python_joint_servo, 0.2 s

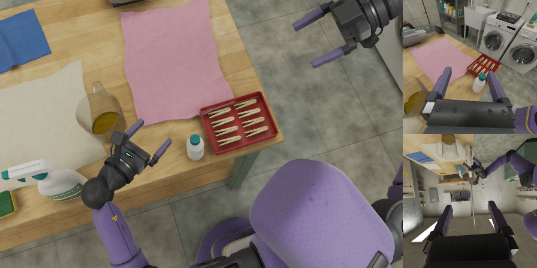R joints 101 50 -59 77 -43 89 -47, 373 -116 469, 1 87 -49, -100 -1 -4, 68. L joints 8 34 19 111 -86 72 -49, 376 196 252, 58 -77 -26, -80 -60 -2, 68. Torso joints 464. Camera 96 175 994, 31 -11 -94, -31 -95 0
right.servo_j([1.755, 0.866, -1.021, 1.345, -0.758, 1.546, -0.816])
right.gripper.move(0.068)
left.servo_j([0.133, 0.601, 0.337, 1.936, -1.495, 1.260, -0.848])
left.gripper.move(0.068)
torso.move(0.464)

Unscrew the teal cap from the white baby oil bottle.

right.servo_j([1.756, 0.865, -1.021, 1.343, -0.757, 1.547, -0.816])
left.servo_j([0.158, 0.516, 0.257, 1.699, -1.398, 1.352, -1.158])
